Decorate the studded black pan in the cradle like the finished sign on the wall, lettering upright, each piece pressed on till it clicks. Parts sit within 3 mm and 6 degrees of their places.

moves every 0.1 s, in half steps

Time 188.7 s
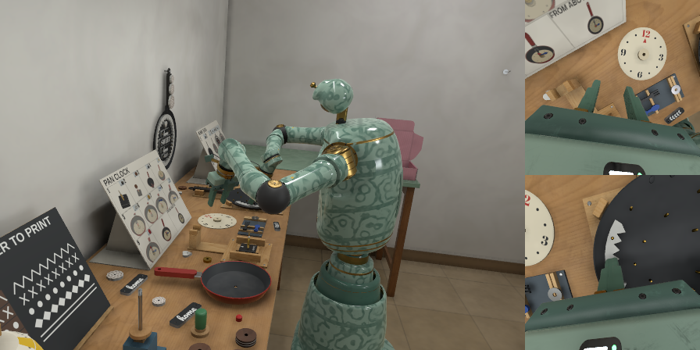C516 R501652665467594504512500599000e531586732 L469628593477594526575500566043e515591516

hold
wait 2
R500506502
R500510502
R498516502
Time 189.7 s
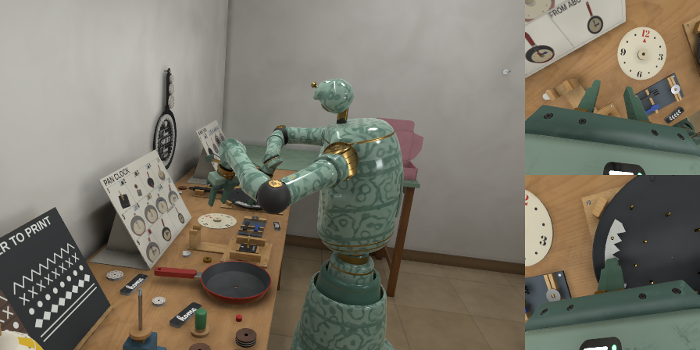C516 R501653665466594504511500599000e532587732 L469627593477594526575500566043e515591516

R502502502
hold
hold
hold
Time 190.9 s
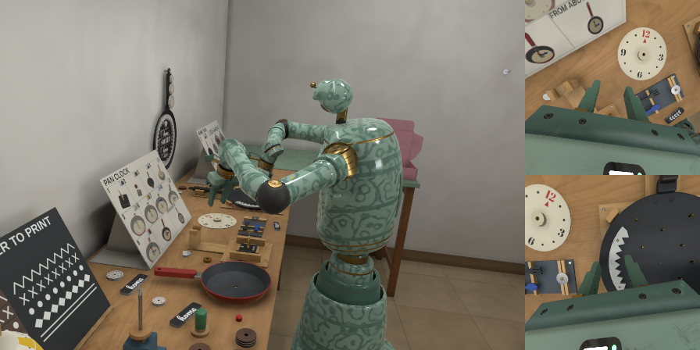C516 R501642664466594498493500600043e533579736 L469628593477594526575500566043e515591516

R502484500500490500500
R502492500500496500500
hold
hold
hold
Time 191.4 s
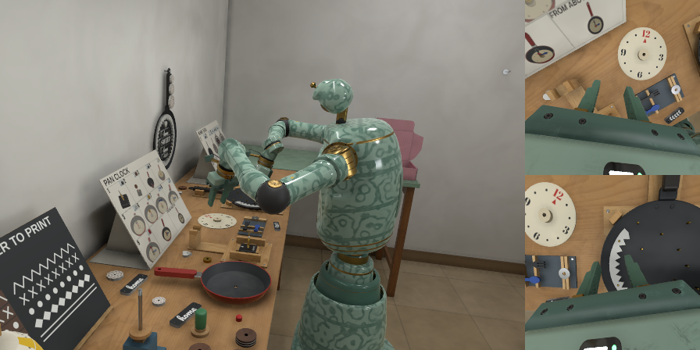C516 R501639664466594496489500599043e534578737 L469628593477594526575500566043e515591516

B502494498
B506483494
R499500504498500500500 B511470490
L499500506498500500500 B514460487
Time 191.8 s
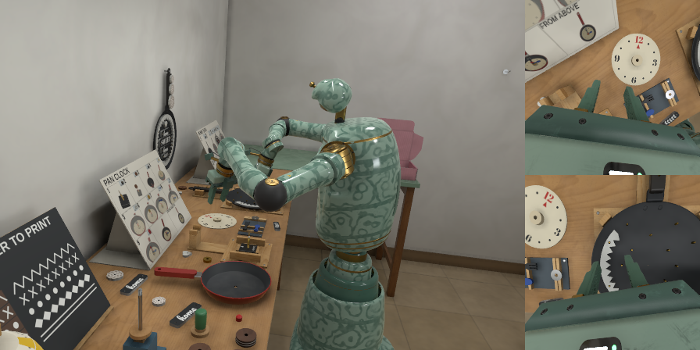C516 R501639673466594497490500600043e535578745 L468628602478594527576499565043e513591525

R501500504 B517452484
L502498500 B519446482
B520442481
L501498504 B520441480
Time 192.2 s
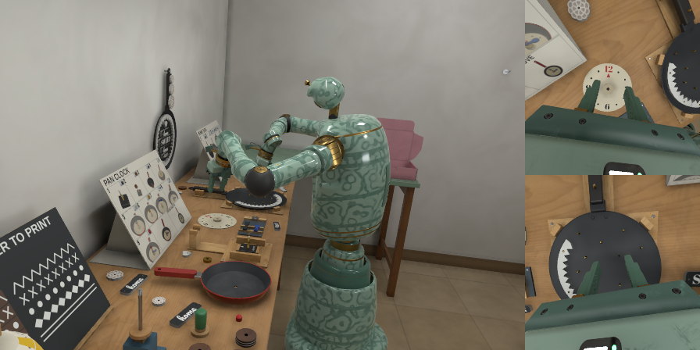C516 R501639703466594498496500600043e539578773 L464628634479594527579500561043e505591555

B519442481
B518448483
B516455485
B513463487
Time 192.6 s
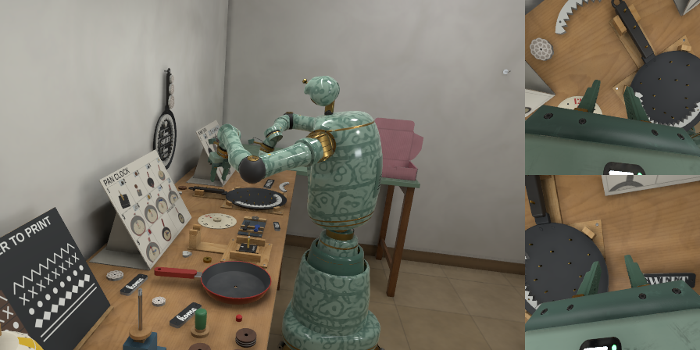C516 R504639733466594500501501600043e545578801 L463628667481594528582500557043e499591585

B509474491
B505486496
hold
hold
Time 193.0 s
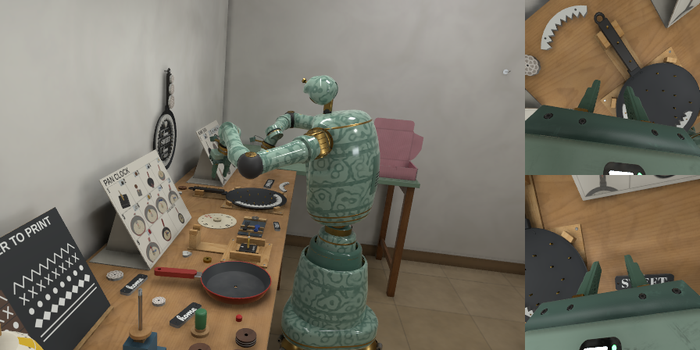C516 R505639743466594500503501600043e548578810 L463628677481594528583500555043e498591595

hold
hold
hold
hold
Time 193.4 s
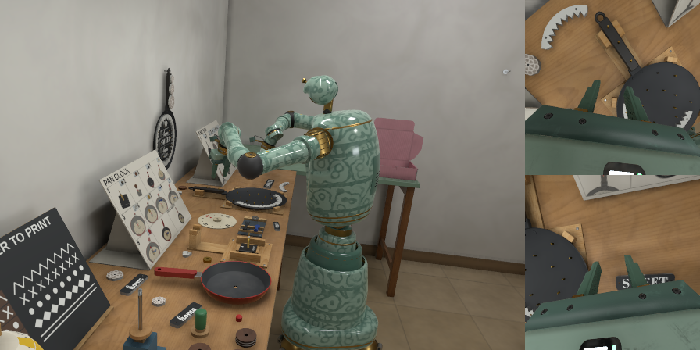C516 R505639743466594501503500600043e547578810 L463628677481594528583500555043e498591594

hold
R507500502500492500500
R515500505500484500500
R524498515500470500500
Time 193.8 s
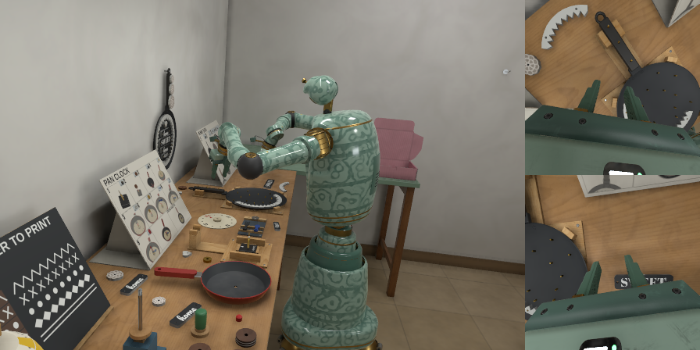C516 R506640743466594499497500600043e549578812 L463628676481594529583500555043e498591594

R533498520501458497500
R538500523501452497500
R542502521501450497500
R545502518501448497500
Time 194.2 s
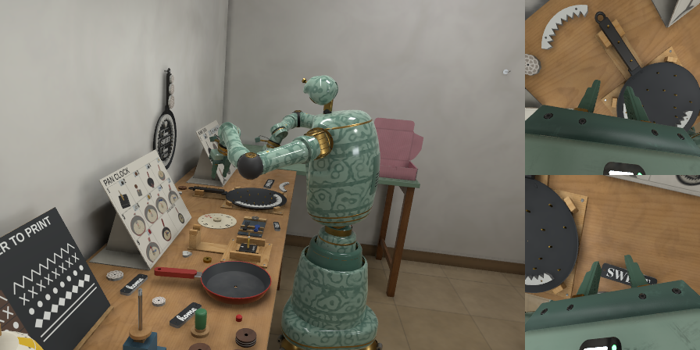C516 R514640748469594488463500593043e560578820 L463628676481594529583500555043e498591594

R547502513501448497500
R549504508501450497500
R550506503501448497500
R550508503502448499500
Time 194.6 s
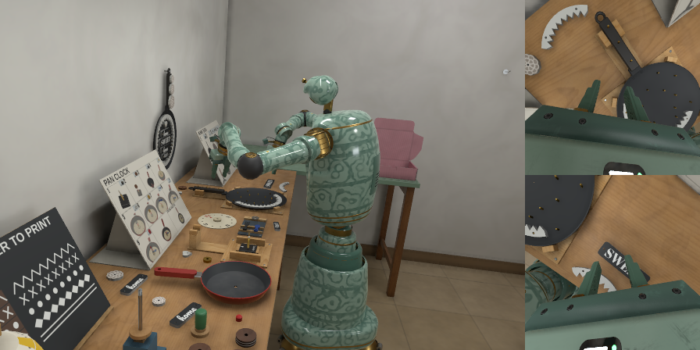C516 R525640750477595478430500571043e570577826 L463628676481594529583500555043e498591594

R547512502502448499500
R549518500501448497500e522494509
R544522499501450497500
R538524499502454499500
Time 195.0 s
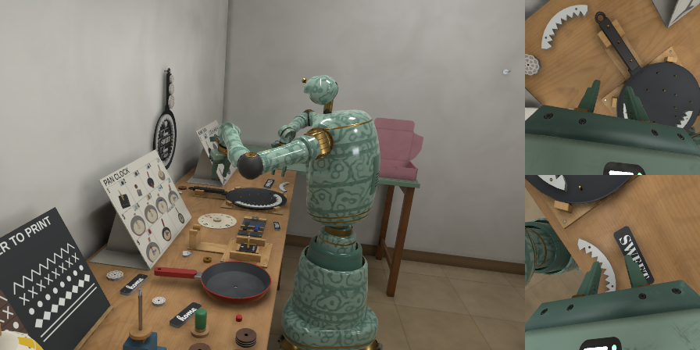C516 R535644750488595472408500539043e575577828 L463628676481594529583500555043e498591594

R527526499502460499500
R516522498501472497500
R508514499500484500500
R504506501500492500500
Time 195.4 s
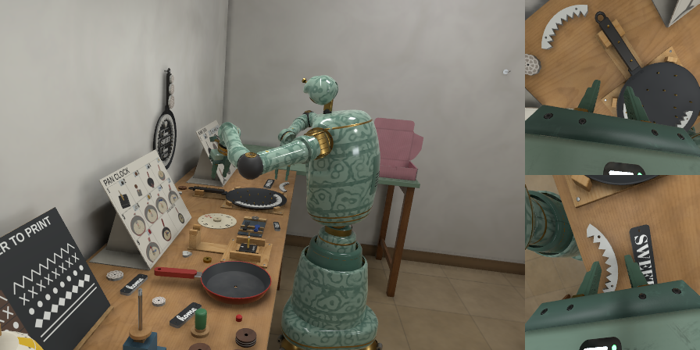C516 R539649750495595470402500517043e575578828 L463628676481594528583500555043e498591594

hold
hold
hold
hold
R502508495
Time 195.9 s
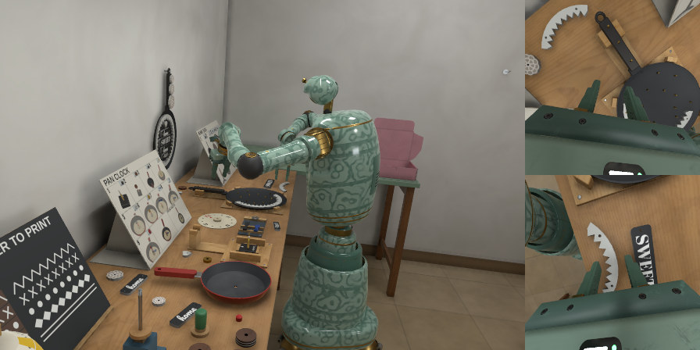C516 R539649750495595470401500516043e575578828 L463628676481594528583500555043e498591594

R506518492
R506528492
R504532494
R504526499
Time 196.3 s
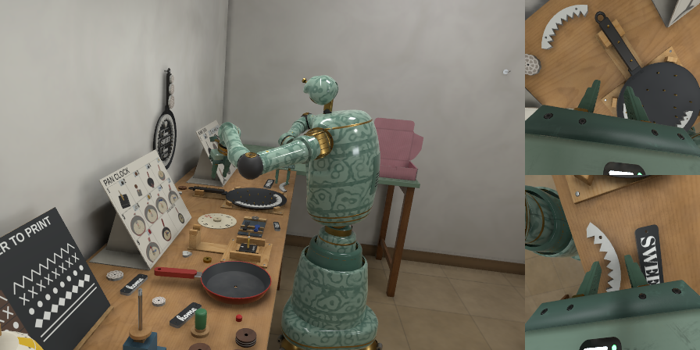C516 R540655748495595470401500516043e573582827 L463628676481594528583500555043e498591594

R502516499
R502508499
hold
hold
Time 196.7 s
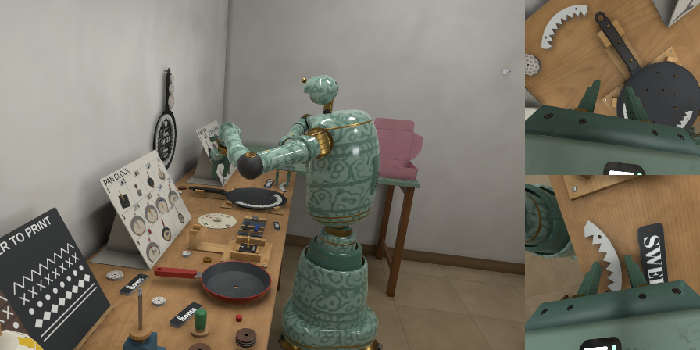C516 R540657748495595470401500516043e573583827 L463628676481594528583500555043e498591594

hold
R500498500502500499477
hold
hold
hold
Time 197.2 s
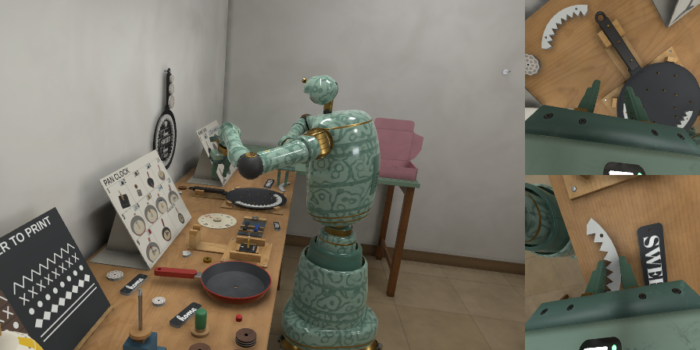C516 R540657748496596471401500516024e572583827 L463628676481594528583500555043e498591594

R500494500500502500500
R500482500498506501500
R496464499499516503500
R484450497501532502500
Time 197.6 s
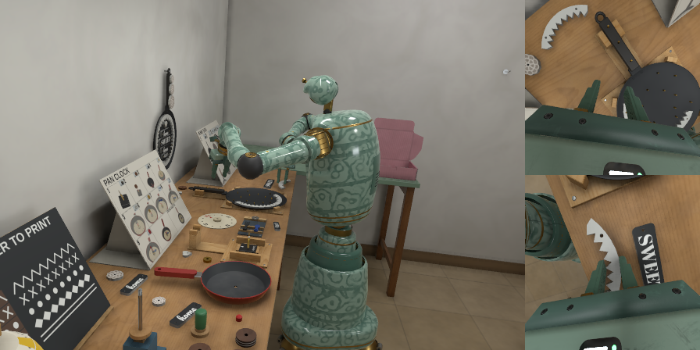C516 R539651748492595471403500526024e574581827 L463628676481594528583500555043e498591594

R471446491500542500500e485476495
R462450484500546500500
R455458476500550500500
R451470469498550501500
